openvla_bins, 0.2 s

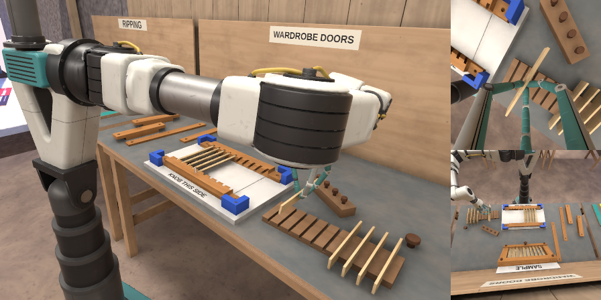R 208 116 816, -14 83 54, 70 47 -53, 5, tips 0 -11 200, 7 4 199, -7 4 199. Base. Camera 549, 0 -91 -42

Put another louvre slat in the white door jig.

99 113 160 144 123 142 0 128 128 128 128 128 128 128 128 128 128 128 128
